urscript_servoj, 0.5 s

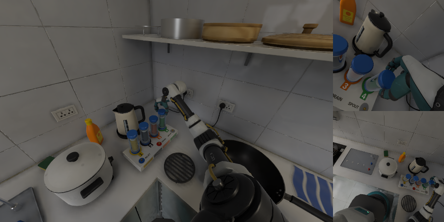R joints 36 48 86 52 -85 -11, 537 -506 1005, -1 -2 -100, 99 15 -1, 57, tips 15 11 125, 24 83 126, 6 83 125, -10 40 66, -21 39 59. Torso joints 347. Base. Head -45 34. Camera 72 -69 1465, 57 -59 -58, -71 -71 2
servoj([0.6285, 0.8372, 1.4992, 0.9097, -1.4843, -0.1916])
rq_move(103)
set_thumb([0.015, 0.011, 0.125])
set_index([0.024, 0.083, 0.126])
set_middle([0.006, 0.083, 0.125])
set_ring([-0.010, 0.040, 0.066])
set_little([-0.021, 0.039, 0.059])
set_torso([0.347])
set_base([0.000, 0.000, 0.0000])
set_head([-0.7867, 0.5913])

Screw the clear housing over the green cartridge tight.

servoj([0.9043, 0.7822, 1.1224, 1.1083, -1.7205, -0.9226])
rq_move(106)
set_middle([0.006, 0.082, 0.125])
set_ring([-0.010, 0.040, 0.065])
set_little([-0.021, 0.038, 0.058])
set_base([0.000, 0.000, -0.0003])
set_head([-0.7855, 0.5916])
